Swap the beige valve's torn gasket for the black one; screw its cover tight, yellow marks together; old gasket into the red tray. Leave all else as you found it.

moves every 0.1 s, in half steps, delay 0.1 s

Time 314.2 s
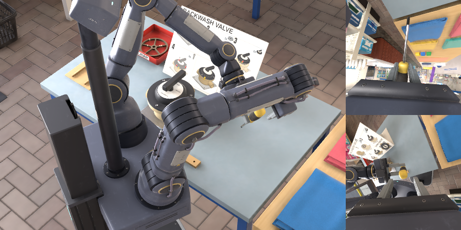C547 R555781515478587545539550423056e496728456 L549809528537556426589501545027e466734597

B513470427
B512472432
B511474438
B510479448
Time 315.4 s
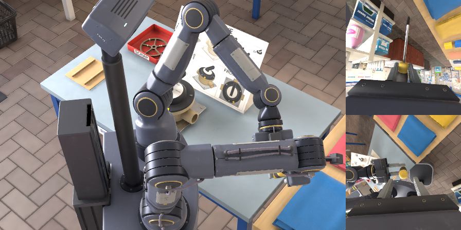C547 R562781459495587550508550414056e487728424 L561809472508555417599500510027e509734566

hold
hold
hold
L505504511502504497500
L515512521506508492500
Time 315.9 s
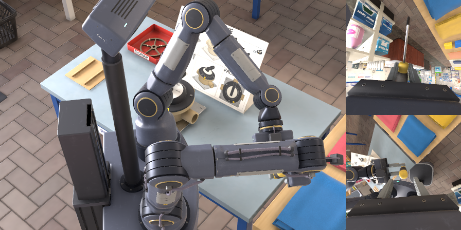C547 R562781459495587550508550414056e487728424 L561809472508555417599500510027e509734566

L529526538510512483500
L541536552515518476500
L549542562517522473500
L554546569518526471500
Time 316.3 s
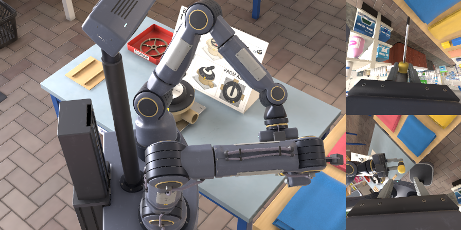C547 R562781459495587550508550414056e487728424 L567815479507560421599489501027e512736567

L555546570520528470500
L557548571521528471500
L554546569520528472500
L555546570520528472500
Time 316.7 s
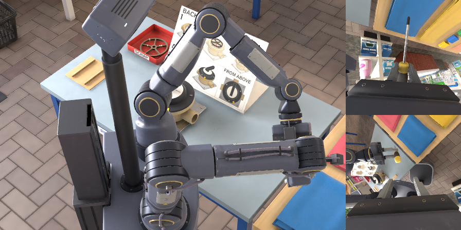C547 R562781459495587550508550414056e487728424 L578824492506569428594471481027e519741568

L556546573520530472500
L554544572520532475500
L545542577519532477500
L536540583519534477500
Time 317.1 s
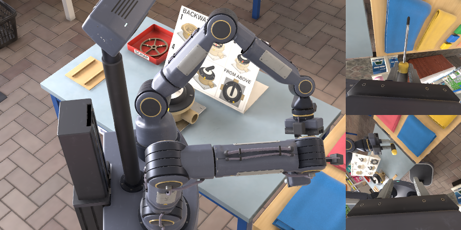C547 R562781459495587550508550414056e487728424 L591835509505579438578458453027e526747569

L521534590519534477500
L511530597520534480500
L506528598519534481500
L503528601520538482500
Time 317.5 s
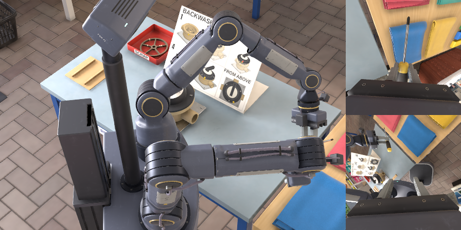C547 R562781459495587550508550414056e487728424 L597843527504586449556455430027e529752574

L503528601520538482500
L502528603519538484500
L502528603519538487500
L503528601519538487500
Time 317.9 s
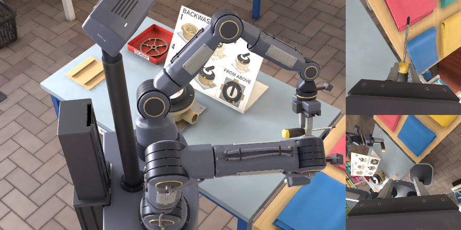C547 R562781459495587550508550414056e487728424 L598849549503592460528461412027e529755580

L504526600519540487500
L503526598518540489500
L503526598519540491500
L503526601519540491500
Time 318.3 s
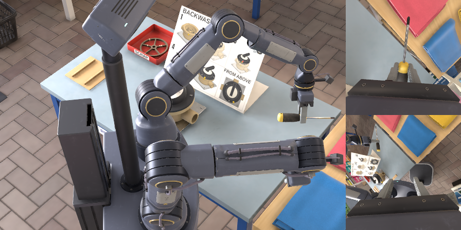C547 R562781459495587550508550414056e487728424 L599855571501596473498473404027e530759586

L503526598517540493500
L503526598516540495500
L504526600518540496500
L503526598518540496500
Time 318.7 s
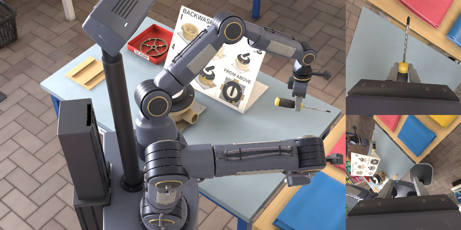C547 R562781459495587550508550414056e486728424 L600861592500599485468486406027e532766591

L502528593517538497500
L502532586516534499500
L501544563513526499500
L501554540508518499500
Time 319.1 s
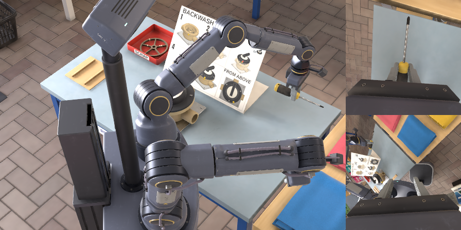C547 R562781459495587550508550414056e486728424 L601868612499600497443497418027e534774596

L500560517
L499556504
L498548499
L497534498
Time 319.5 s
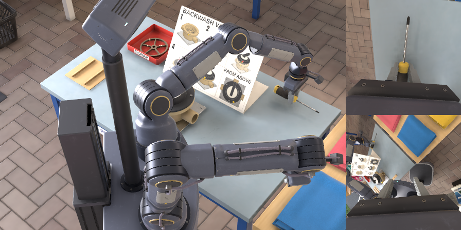C547 R562781459495587550508550414056e486728424 L601880617499600501437500423027e536783597

L497518500
L497508500
hold
hold
